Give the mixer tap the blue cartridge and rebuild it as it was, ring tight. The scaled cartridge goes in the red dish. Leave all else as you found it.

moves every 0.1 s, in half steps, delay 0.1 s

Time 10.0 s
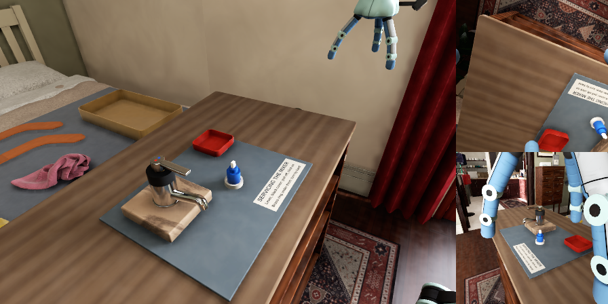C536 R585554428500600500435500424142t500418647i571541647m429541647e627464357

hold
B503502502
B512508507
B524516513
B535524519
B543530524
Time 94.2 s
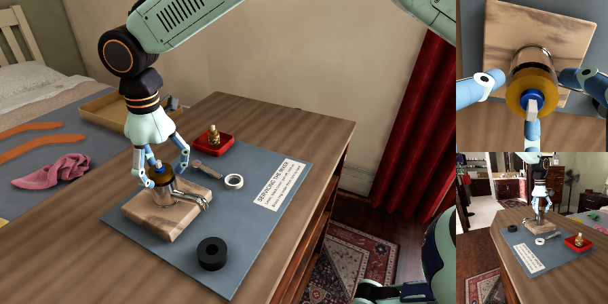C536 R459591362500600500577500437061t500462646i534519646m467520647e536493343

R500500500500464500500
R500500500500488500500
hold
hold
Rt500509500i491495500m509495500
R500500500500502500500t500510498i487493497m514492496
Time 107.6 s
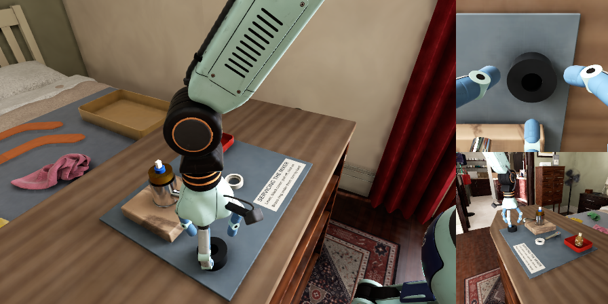C536 R487606328500600500412500453070t500457647i537522647m463522647e545479329

R500534500
R500538500
R500530500
R500520500
R500510500
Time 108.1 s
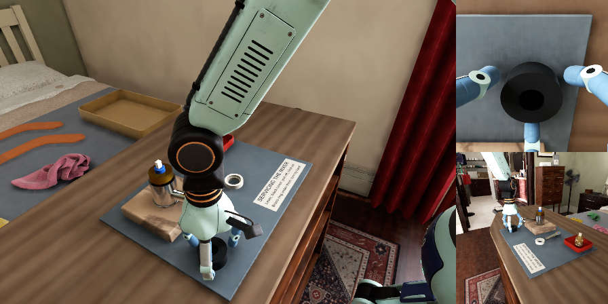C536 R487614328501600500412500453070t500457647i537522647m463522647e541483330

hold
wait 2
Rt500511500i490494500m510494500
Rt500511498i486492497m514492497
Rt500504500i496498500m503498500
Rt500506498i494496498m506496498
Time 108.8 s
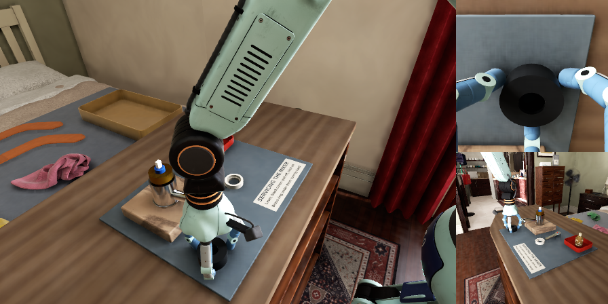C536 R487615328500600500412500453055t500465647i531518647m469518647e541484330

Rt500521493i476486490m524486490
Rt500535484i460477475m540477475
Rt500538480i456475468m545474468
Rt500536482i458476471m543475471
R500496500t500534484i461476474m540475474
R500490500t500532485i462477475m539476475
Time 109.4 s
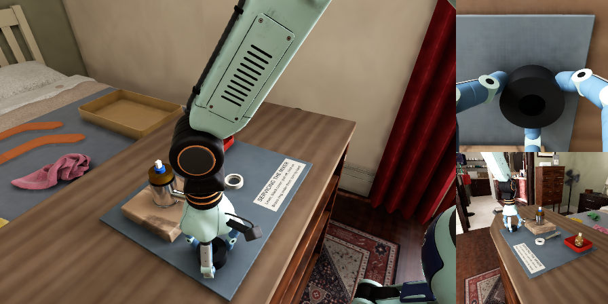C536 R487615328500600500412500453051t500467646i528517646m470518646e541484330

R500482500i462477476m538476476
R500476500t500531486i463478477m538476477
R499464502
R497448503
R490432511
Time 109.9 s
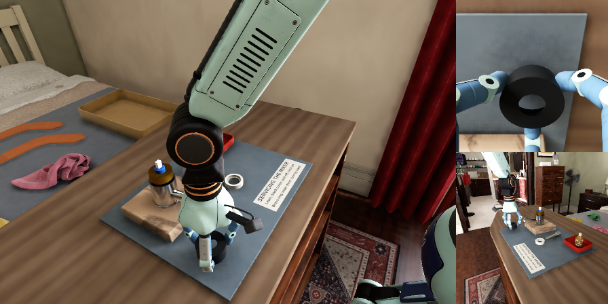C536 R487608328500600500412500453051t500467646i528517646m470518646e545479329

R483420521
R472416534i464478478
R461416547m537477477
R451424560t500530486
R445436568
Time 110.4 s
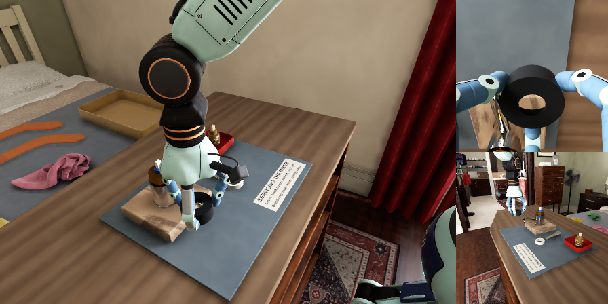C536 R479585337500600500412500453051t500467646i528517646m470518646e551474333

R442450573
R439462576
R443478568t500531486i463478477m538476477
R450494561
R463510547501500502500
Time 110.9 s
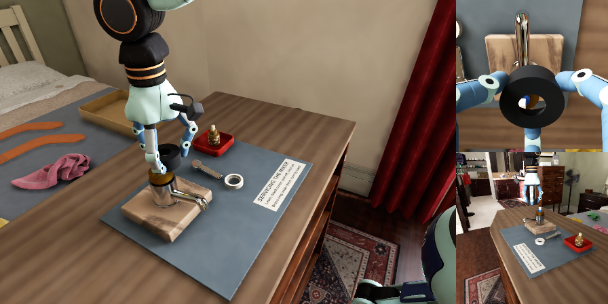C536 R464574356501600500412500453051t500467646i528517646m470518646e542484340

R478524528
R489522513
R495510503
hold
hold
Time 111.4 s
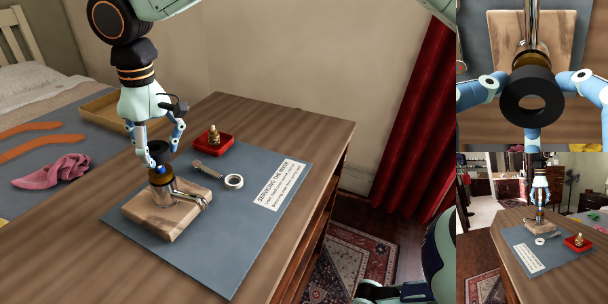C536 R459578362500600500412500453051t500467646i528517646m470518646e539489343

R502514499
R502526499
R502534499
R502534499i464478478m537476477
R500530500
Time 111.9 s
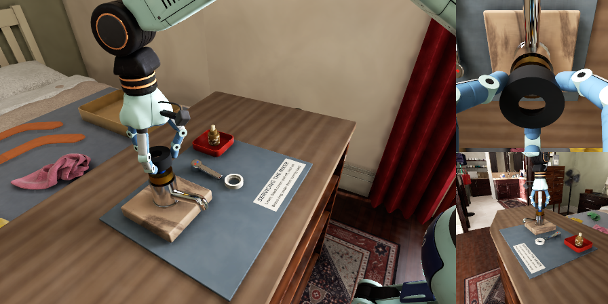C536 R460583362500600500412500453051t500467646i528517646m470518646e539490343

R500522500
R500512500
R500504500
hold
R500500500
R500502500
R500514500
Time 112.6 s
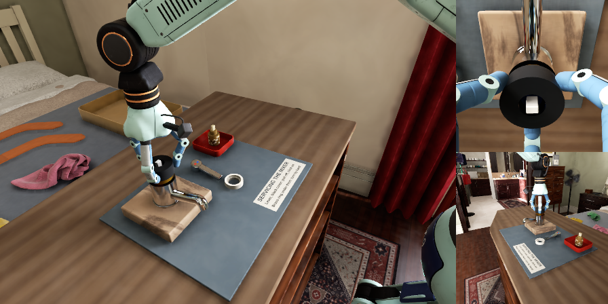C536 R460588362500600500412500453051t500467646i528517646m470518646e537492343

R500526500
R500530500
R500526500
R500530500
R500536500i463478477m538477477
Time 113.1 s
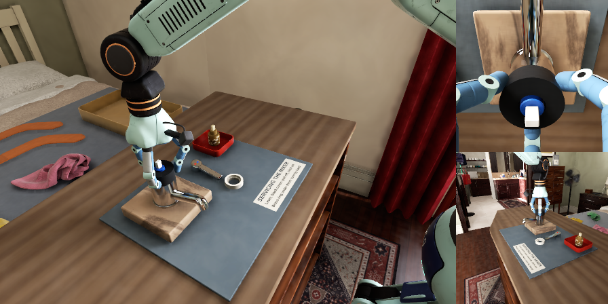C536 R459592362499600500412499453051t500467645i528517645m470518646e536494343

R500536500t500533485i462477476m540477476
Rt500533484i461477475m540476475
Rt500534484i460476474m541475474
Rt500534483
R500532500t500535483i459475473m542475473
R500514500
R500498500
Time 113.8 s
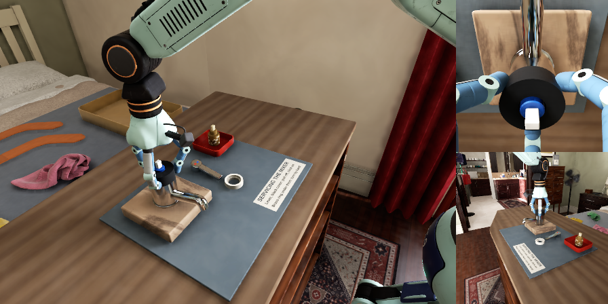C536 R460592362499600500412500453051t500468645i528517645m470518645e536494343

R500496500
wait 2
Rt500519493i477486490m524486490
R500500500t500499500i499500500m501500500
R500500500500502500500t500498500i501501500m499501500
Rt500496500i503502500m497502500
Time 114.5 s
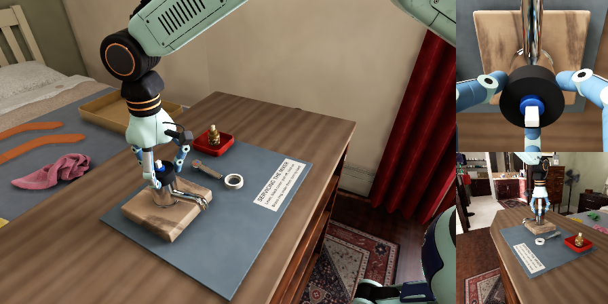C536 R459592362500600500411500454055t500465646i530518646m469519646e536493343

R500494500t500495500i506503500m496502500
R500484500t500494500i506503500m495502500
R500474500t500496501m497501501
R500466500
R502458499
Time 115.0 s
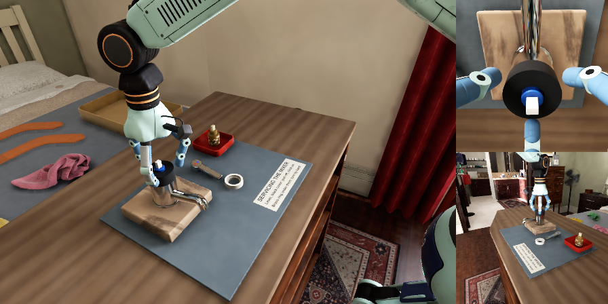C536 R459588362500600500411500454067t500459646i536521646m464521647e537492343

R502452501i500500501
R507452519
R513464542
R523498564
R529530579
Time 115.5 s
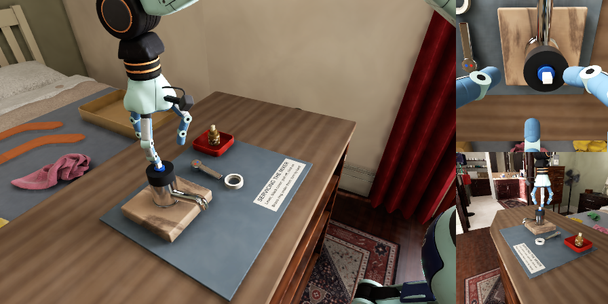C536 R462578370500600500411500454068t500458646i536522647m464521647e541488346

R530552583
R528560575
R526562568
R522562562
R520558553
